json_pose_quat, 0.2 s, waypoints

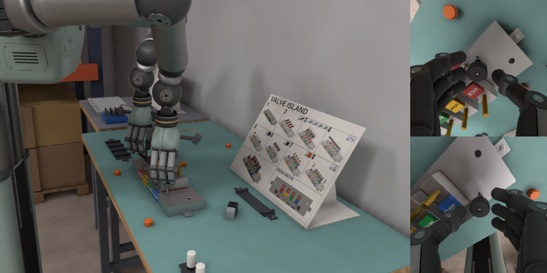R 395 -142 95, 0 1 -100, -25 -97 -1, 34, tips 0 -26 145, 23 25 147, 0 25 147, -23 25 146. L 315 75 94, 0 0 -100, 51 86 0, 34, tips 0 27 145, 23 -25 147, 0 -25 147, -23 -25 147. Base. Camera 399 -1098 534, 10 94 -32, 100 -9 4
{"right": {"position": [0.395, -0.142, 0.095], "rotation": [0.003, -0.992, 0.128, -0.002], "gripper": 0.034, "thumb": [0.000, -0.026, 0.145], "index": [0.023, 0.025, 0.147], "middle": [0.000, 0.025, 0.147], "ring": [-0.023, 0.025, 0.146]}, "left": {"position": [0.315, 0.075, 0.094], "rotation": [0.000, -0.266, -0.964, -0.002], "gripper": 0.034, "thumb": [0.000, 0.027, 0.145], "index": [0.023, -0.025, 0.147], "middle": [0.000, -0.025, 0.147], "ring": [-0.023, -0.025, 0.147]}, "base": [0.000, 0.000, 0.000]}

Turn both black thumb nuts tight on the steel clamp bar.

{"right": {"position": [0.394, -0.143, 0.095], "rotation": [0.003, -0.992, -0.127, -0.001], "gripper": 0.033, "thumb": [0.000, -0.027, 0.145], "index": [0.023, 0.025, 0.146]}, "left": {"position": [0.314, 0.075, 0.093], "rotation": [0.001, -0.015, -1.000, -0.002], "index": [0.023, -0.024, 0.147], "ring": [-0.023, -0.025, 0.146]}}
